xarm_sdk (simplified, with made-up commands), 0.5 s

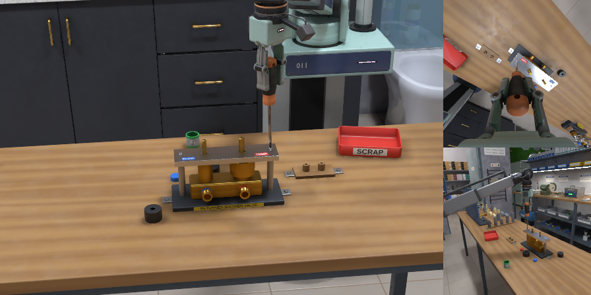R 831 -267 272, 0 0 -100, 63 -77 0, 30. Base. Camera 2130 -461 798, -89 6 -46, 8 100 -2
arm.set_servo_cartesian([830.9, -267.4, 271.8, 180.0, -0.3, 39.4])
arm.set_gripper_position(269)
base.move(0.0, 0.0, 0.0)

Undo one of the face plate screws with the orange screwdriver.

arm.set_servo_cartesian([832.7, -266.3, 269.9, 179.9, 0.0, 110.4])
arm.set_gripper_position(188)
base.move(0.0, 0.1, 0.0)
